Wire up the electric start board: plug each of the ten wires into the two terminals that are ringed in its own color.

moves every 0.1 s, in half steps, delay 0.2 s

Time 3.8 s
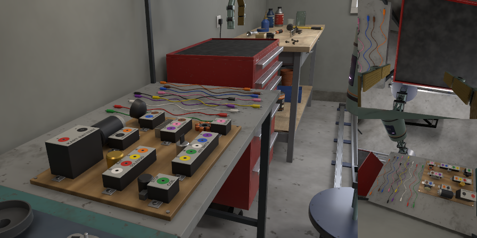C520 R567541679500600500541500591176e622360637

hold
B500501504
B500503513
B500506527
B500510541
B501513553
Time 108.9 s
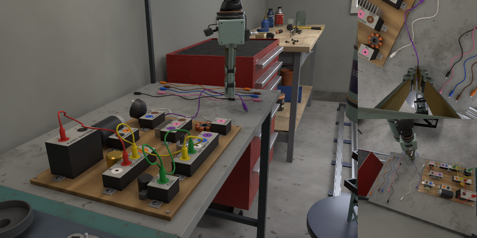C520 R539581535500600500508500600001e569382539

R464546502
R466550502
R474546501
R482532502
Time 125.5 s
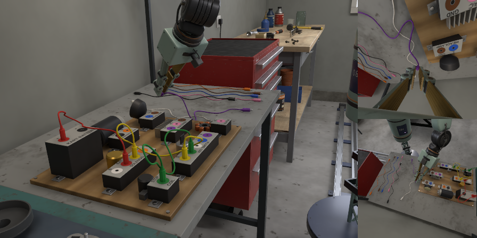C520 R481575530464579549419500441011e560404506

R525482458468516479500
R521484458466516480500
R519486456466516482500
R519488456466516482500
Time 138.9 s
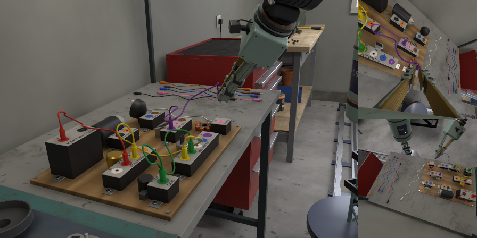C520 R527565473463578550526457587011e595392466

R462536440460514520500
R476550461468508513500
R490552485479504508500
R496542498487500505500
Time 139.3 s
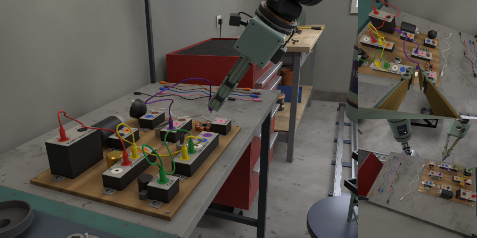C520 R520568459453582532541488590011e596391466

R498528502
R500514502
R500508502
hold
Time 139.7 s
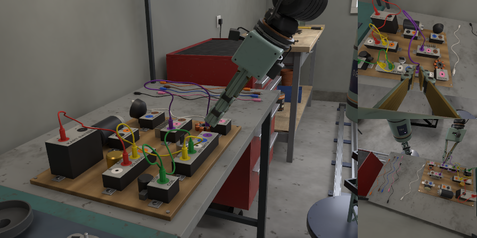C520 R519576457450583525542498591011e592396465

hold
hold
hold
hold
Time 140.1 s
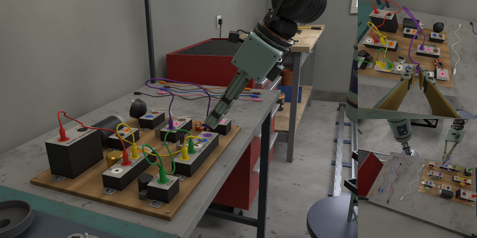C520 R519577457451583525542498591011e591397465

hold
R502506498
R504512496498500502500
R500512496
R498510500
R496508502
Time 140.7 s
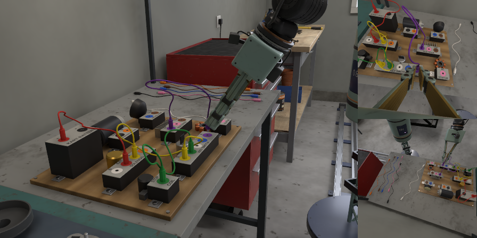C520 R519578457450583524543499590011e591397464

R496508502
R498508502
R500510500
R500514500
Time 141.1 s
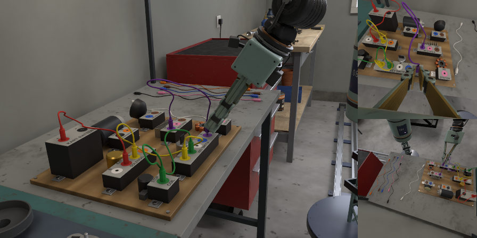C520 R518580457450583524543499590011e590399464

R500516500
R500518500
R500518500
R500520500
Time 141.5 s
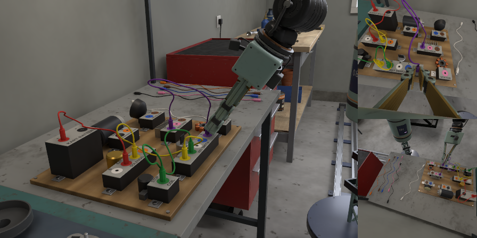C520 R519582457449583524543500590011e590400463

R500518500
R500520500
R500518500
R500512500
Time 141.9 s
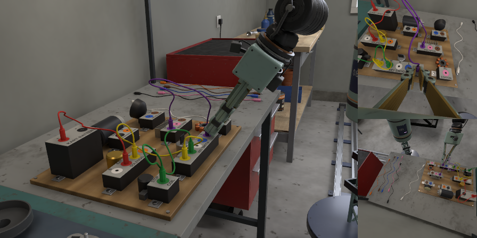C520 R519583457448582525543500590011e589402462

R500504500
hold
hold
R500502500500500498511
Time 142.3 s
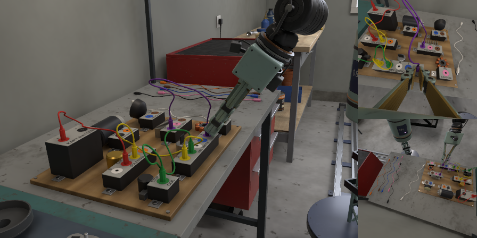C520 R518583457449582525543499590011e589401462

R500500500
hold
R500498500
hold
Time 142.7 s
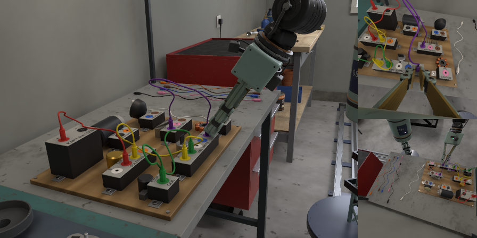C520 R519583457450583525543499590020e589401463

hold
hold
hold
R504490496
R513478493
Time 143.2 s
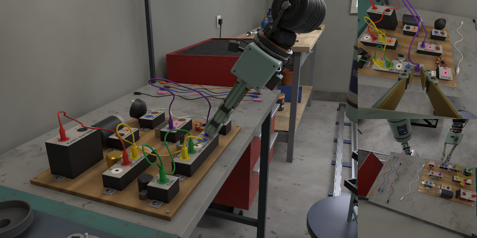C520 R518582457450583524543499590022e589401463

R525454489
R534436485
R534412498509492495500
R524404519517482488500
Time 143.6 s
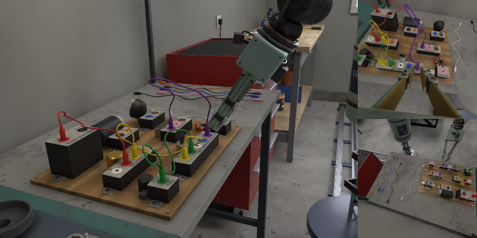C520 R522576455450583524542499591022e593397464

R495426548524472480500
R468458573529468477500
R449488583533466475500
R447496581533464477500
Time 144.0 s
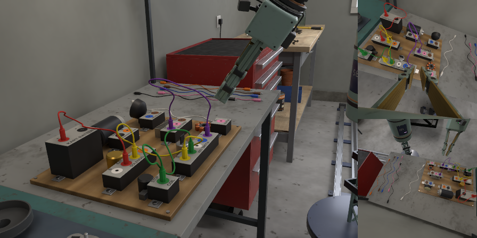C520 R525559461453584527527485595022e601382472

R452502575532464479500
R452506573532464479500
R452508569532464479500
R455510568532464479500
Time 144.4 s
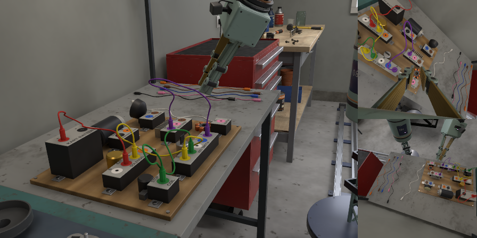C520 R514559477460585534498462592022e593382481

R457512568532464479500
R457512566532464481500
R457512564532464481500
R459514562532464481500
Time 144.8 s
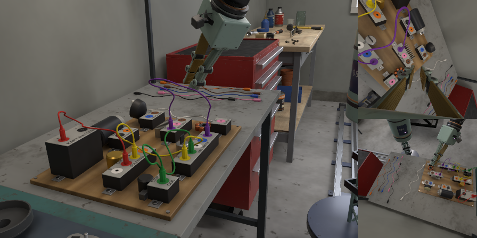C520 R505561491464583543467446577022e584387486

R459514562532464479500
R459514562532462479500
R459514562532462481500
R459514562532462481500
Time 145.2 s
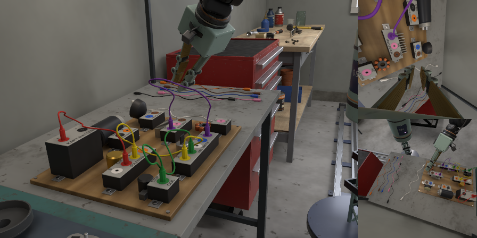C520 R496563505465579551440439552022e576393490

R461514562530464481500
R459516562530464481500
R459516564532462481500
R459518564532462481500
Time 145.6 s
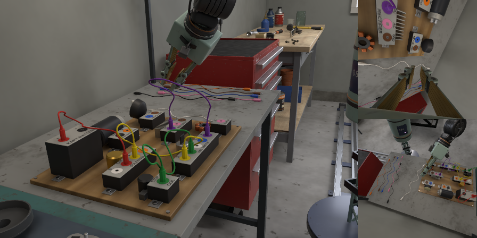C520 R488566518462573557421443521022e569399494

R459518566532462481500
R461520566532462481500
R459522568532462479500
R456522570530462479500
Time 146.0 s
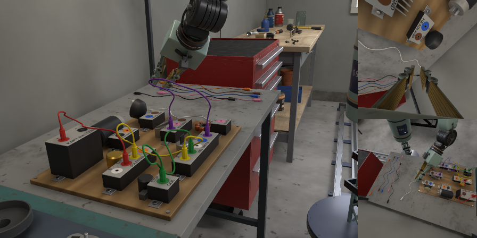C520 R479570532457566562412455487022e561406498

R454526574530462481500
R454528576530462481500
R454534576530462481500
R454534576528464483500
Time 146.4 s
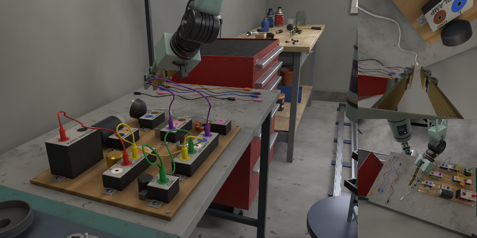C520 R470575547451560563414476456022e553413506

R461536564524470486500
R469534547517476490500
R481528526511486495500
R487520511
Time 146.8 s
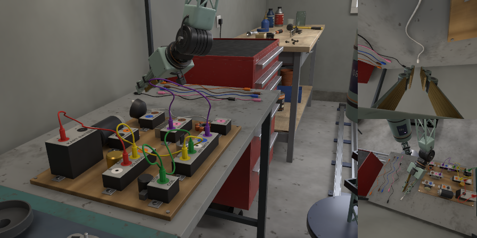C520 R461582561445555562424497435022e545422517

R494512503
hold
hold
R500500500
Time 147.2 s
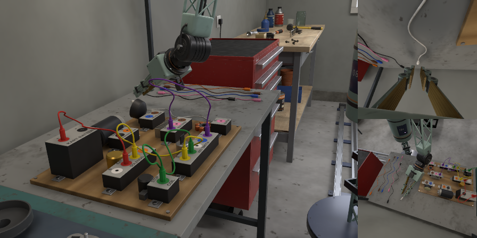C520 R459586564443554562427500432022e542427520

hold
hold
hold
R496504504
R489510511
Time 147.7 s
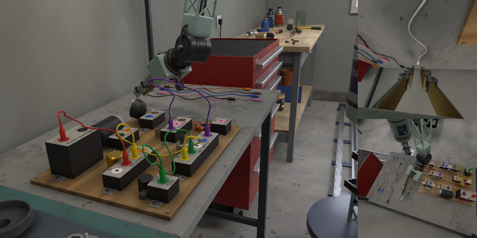C520 R459586564443554562427500432022e542428520

R480522520
R473530525
R475532524
R482528520
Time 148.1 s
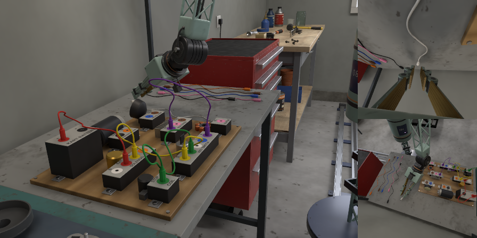C520 R456589567443554562427500432022e540430522

R491520511
R495514506
R498508502
R498504502
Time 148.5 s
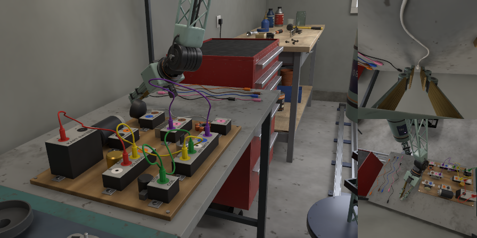C520 R453594570443554562427500432022e537436525

hold
hold
R502498500500500500478
hold
R500500500
